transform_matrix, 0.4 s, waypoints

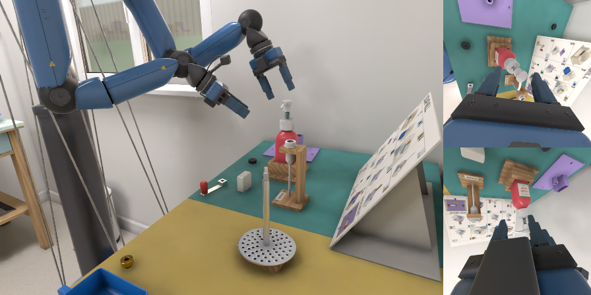R 494 -5 223, 75 15 -64, -20 98 0, 46. L 602 66 267, 41 -14 -90, 82 -37 43, 64. Base. Camera 601 -879 434, -19 92 -35, 98 18 -6
right matrix: -0.632 -0.195 0.750 0.494 -0.125 0.981 0.150 -0.005 -0.765 0.001 -0.644 0.223; gripper: 0.046
left matrix: 0.396 0.824 0.406 0.602 0.918 -0.371 -0.141 0.066 0.035 0.428 -0.903 0.267; gripper: 0.064
base: 0.000 0.000 0.000

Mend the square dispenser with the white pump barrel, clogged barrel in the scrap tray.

left matrix: 0.706 0.610 0.359 0.605 0.682 -0.723 -0.113 0.048 0.191 0.324 -0.927 0.264
